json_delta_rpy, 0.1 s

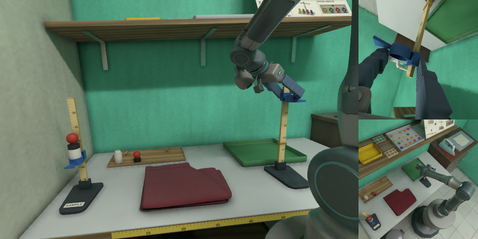R 420 -248 1124, 6 -79 -62, 100 8 0, 65. Base. Camera -111 369 1196, 92 -34 -21, -35 -93 -4

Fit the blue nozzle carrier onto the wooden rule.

{"arm": {"position": {"x": 0.1, "y": 0.6, "z": -20.5}, "grip": 0.62}}
